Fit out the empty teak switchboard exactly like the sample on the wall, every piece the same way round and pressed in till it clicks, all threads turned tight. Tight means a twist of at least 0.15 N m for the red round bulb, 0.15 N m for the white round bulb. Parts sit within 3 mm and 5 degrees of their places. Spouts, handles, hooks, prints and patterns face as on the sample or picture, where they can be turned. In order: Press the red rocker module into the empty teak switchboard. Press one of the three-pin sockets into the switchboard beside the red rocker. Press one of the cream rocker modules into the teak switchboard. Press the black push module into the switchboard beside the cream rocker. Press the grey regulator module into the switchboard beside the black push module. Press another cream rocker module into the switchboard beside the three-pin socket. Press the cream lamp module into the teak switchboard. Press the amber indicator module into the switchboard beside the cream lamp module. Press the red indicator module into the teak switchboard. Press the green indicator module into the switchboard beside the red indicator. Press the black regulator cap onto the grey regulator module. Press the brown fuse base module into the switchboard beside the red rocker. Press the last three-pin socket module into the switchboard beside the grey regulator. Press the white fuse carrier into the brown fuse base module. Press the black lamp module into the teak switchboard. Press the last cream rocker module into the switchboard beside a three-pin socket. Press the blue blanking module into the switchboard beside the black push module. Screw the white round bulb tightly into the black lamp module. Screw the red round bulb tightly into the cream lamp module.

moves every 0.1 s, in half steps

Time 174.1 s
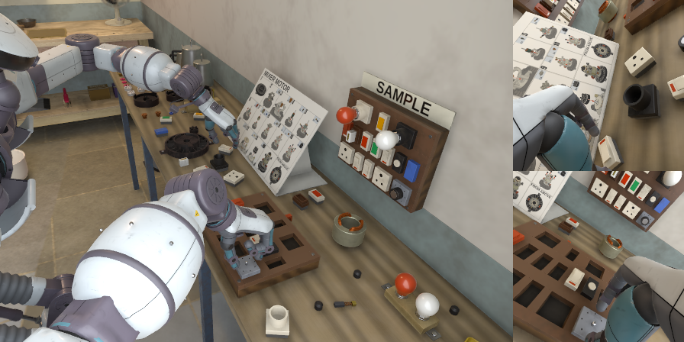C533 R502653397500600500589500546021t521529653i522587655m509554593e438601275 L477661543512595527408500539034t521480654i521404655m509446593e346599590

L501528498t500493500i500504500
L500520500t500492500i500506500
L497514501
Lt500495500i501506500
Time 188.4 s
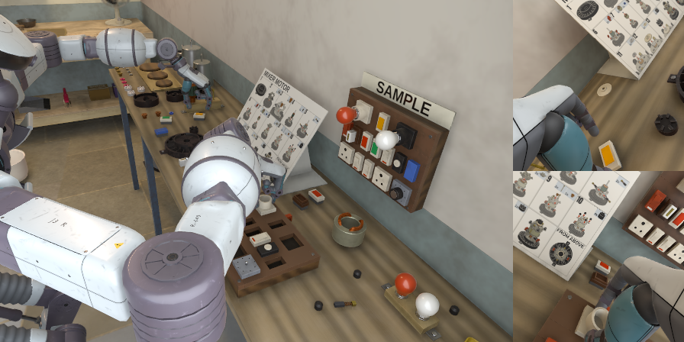C533 R512654453502600502589498546016t523532653i523582654m509555579e482594323 L444655612500600500400500506034t521480653i521404655m509446593e309598590

R501514498t501523494i503478494m500501500
R503502499t500508498i501492498
R501492498t500499500i500501500m500499500
R501492498m500499500
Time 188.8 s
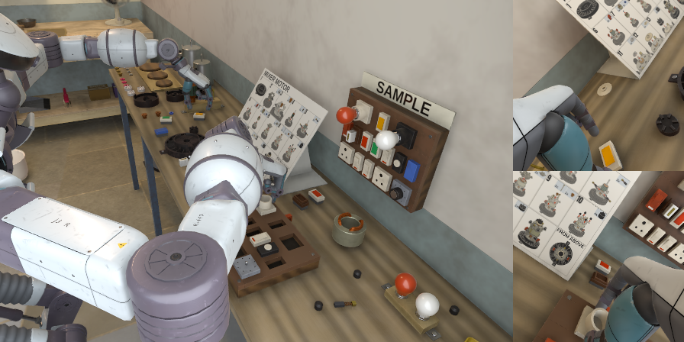C533 R512654453500600500589499546018t523530653i523583654m509555579e482594323 L444656612500600500400500506034t521480653i521404655m509446593e309598590

R501492498
Rt500500499i500500499
Rt500498500i500502500
Rt499495500i499505500m500500504
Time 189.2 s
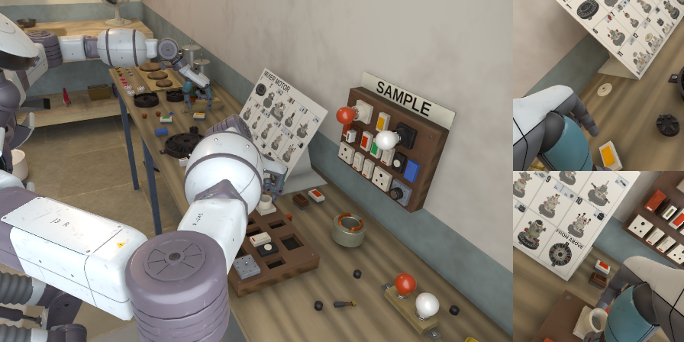C533 R512653452500600500589500546021t523529653i523585654m509555579e482593323 L444656612500600500400500506034t521480653i521404655m509446593e309598590

Ri499506500m500500507
Rt499498500i499504500m500501509 L500506500
Rt499500500m500500508 L499512497
Rm500500507 L499520497500498500500
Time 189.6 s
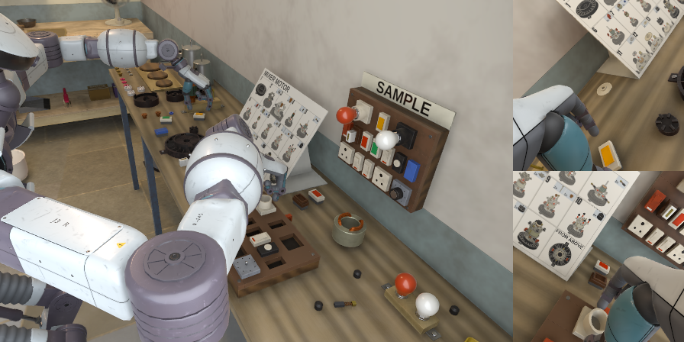C533 R512653452500600500589500546027t522525653i522591654m509555588e482593323 L444657612500600500400500506034t521480653i521404655m509446593e309598590

Rm500500503 L499526497
Rm500500502 L500528500
Rm500500501 L500528500t500497500i500502500
L500524500t500494500i501505500
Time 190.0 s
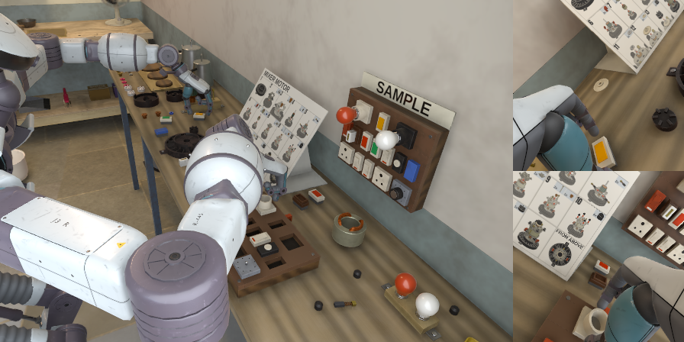C533 R512653452500600500589500546027t522525653i522591654m509554592e482593323 L444662612500600500400500505034t521479653i521404655m509446593e309600590

L500516500
L500506500t500496500i501505500
Rm500500501 L500502500t500497500i500505500
Lt500497500i500501500
Li500504499m500500499
